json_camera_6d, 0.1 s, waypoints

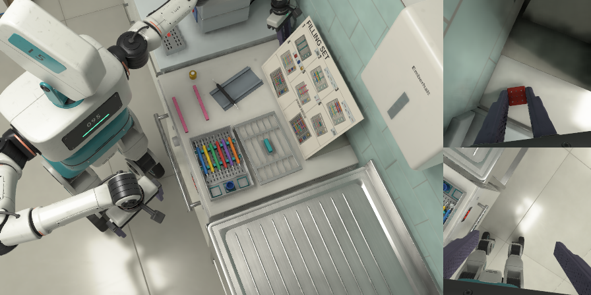R -221 183 1241, -3 35 93, -68 68 -28, 128. L 256 -425 1823, 21 52 83, -61 73 -30, 29. Base. Camera 1576, 3 -35 -93
{"right": {"position": [-0.221, 0.183, 1.241], "rotation": [0.731, 0.646, -0.220, -0.682, 0.676, -0.280], "gripper": 0.128}, "left": {"position": [0.256, -0.425, 1.823], "rotation": [0.761, 0.445, -0.471, -0.613, 0.731, -0.300], "gripper": 0.029}, "base": [0.000, 0.000, 0.000]}

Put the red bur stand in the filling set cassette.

{"right": {"position": [-0.221, 0.183, 1.241], "rotation": [0.731, 0.646, -0.220, -0.682, 0.676, -0.279], "gripper": 0.128}, "left": {"position": [0.250, -0.425, 1.788], "rotation": [0.761, 0.447, -0.471, -0.615, 0.729, -0.302], "gripper": 0.000}, "base": [0.000, 0.000, 0.000]}
